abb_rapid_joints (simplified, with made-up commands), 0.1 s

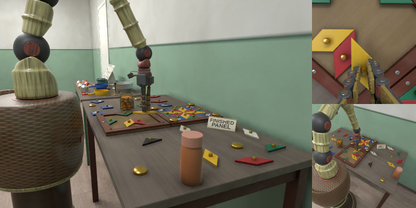R joints -24 16 33 103 -1 28 49, 479 200 85, 0 -1 -100, 40 92 -1, 12. Torso joints 308. Base. Camera 465 -935 371, 6 97 -23, 100 -6 0
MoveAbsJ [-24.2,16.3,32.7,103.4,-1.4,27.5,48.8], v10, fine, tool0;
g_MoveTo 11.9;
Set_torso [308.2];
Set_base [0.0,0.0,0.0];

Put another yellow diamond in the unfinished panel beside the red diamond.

MoveAbsJ [-25.5,17.6,34.0,103.3,0.0,24.7,49.6], v200, fine, tool0;
g_MoveTo 0.0;
